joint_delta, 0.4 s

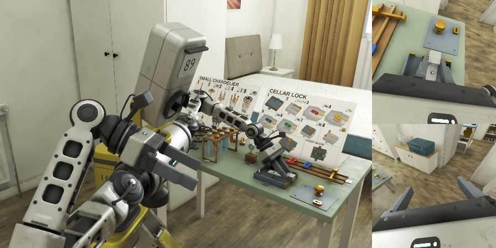R joints 48 87 39 139 -70 100 34, 252 -294 371, 90 13 -42, 24 -95 22, 110. L joints 64 103 -79 121 -87 27 -8, 418 390 40, 68 -28 -68, -38 -92 0, 28. Torso joints 234. Base. Camera 409 -784 652, -31 89 -34, 95 33 0

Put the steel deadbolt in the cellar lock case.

R498503498500499496500500 L492495493495494491500489
